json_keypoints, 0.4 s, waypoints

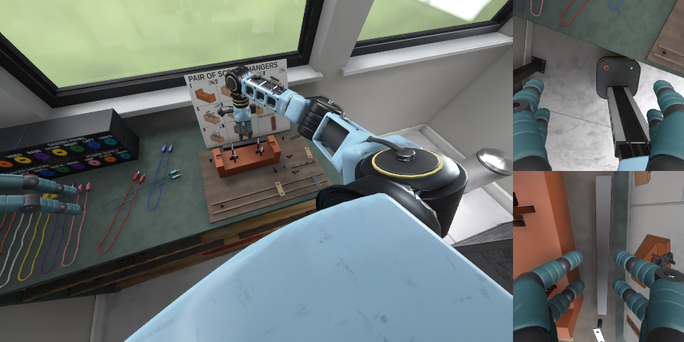R 560 -307 89, -11 5 -99, 92 -38 -12, 32, tips 19 -24 131, 19 24 131, -19 24 131, -19 -25 131. L 361 199 379, 0 0 -100, 0 -100 0, 112, tips 19 66 131, 19 -66 131, -19 -66 131, -19 66 131. Base. Head -36 58. Camera 109 -40 629, 42 -31 -85, -59 -81 0
{"right": {"points": [573.3, -312.4, 208.2, 536.5, -296.7, 92.1, 584.2, -316.3, 85.9], "thumb": [18.6, -24.3, 130.7], "index": [18.6, 23.9, 130.8], "middle": [-18.6, 24.1, 131.3], "ring": [-18.6, -24.6, 131.3]}, "left": {"points": [360.9, 199.2, 499.3, 360.7, 133.2, 379.4, 360.6, 264.9, 379.2], "thumb": [18.5, 66.1, 131.0], "index": [18.6, -66.1, 131.1], "middle": [-18.6, -66.1, 131.0], "ring": [-18.6, 66.1, 131.0]}, "base": [0.0, 0.0, 0.000], "head": [-0.632, 1.019]}

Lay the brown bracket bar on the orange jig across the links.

{"right": {"points": [572.7, -312.5, 149.5, 535.6, -296.7, 33.5, 583.8, -316.5, 27.3], "thumb": [18.6, -24.5, 130.7], "index": [18.6, 24.5, 130.9], "middle": [-18.6, 24.2, 130.6], "ring": [-18.6, -24.5, 131.3]}, "left": {"points": [361.0, 199.0, 499.3, 360.8, 133.1, 379.3, 360.7, 264.8, 379.2]}}
